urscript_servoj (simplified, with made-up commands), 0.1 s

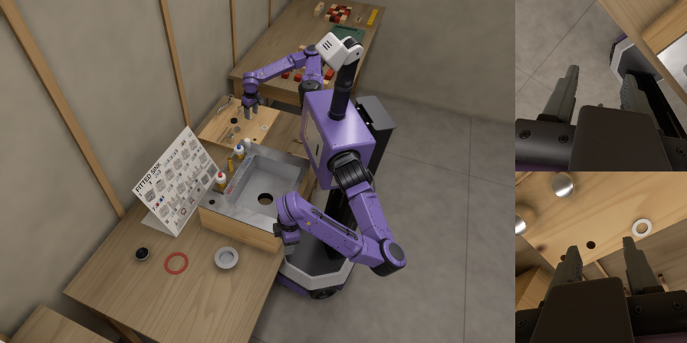R joints 81 116 87 130 57 94 -141, 295 -471 160, 0 -1 -100, -81 -59 0, 50. L joints 151 100 55 128 -15 -156 99, 339 399 327, 0 0 -100, 0 -100 0, 51. Torso joints 764. Base. Camera 540 917 1323, -13 -64 -76, -98 20 0
right: servoj([1.4079, 2.0309, 1.5242, 2.2643, 1.0024, 1.6438, -2.4561])
right: rq_move(120)
left: servoj([2.6428, 1.7538, 0.9519, 2.2295, -0.2577, -2.7173, 1.7323])
left: rq_move(117)
set_torso([0.764])
set_base([0.000, 0.000, 0.0000])

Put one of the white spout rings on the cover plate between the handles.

right: servoj([1.3857, 2.2056, 1.3698, 2.3272, 0.9744, 1.4799, -2.4479])
right: rq_move(112)
left: servoj([2.6802, 1.7605, 0.9155, 2.2306, -0.2502, -2.7342, 1.7476])
set_torso([0.765])
set_base([0.000, 0.000, -0.0002])
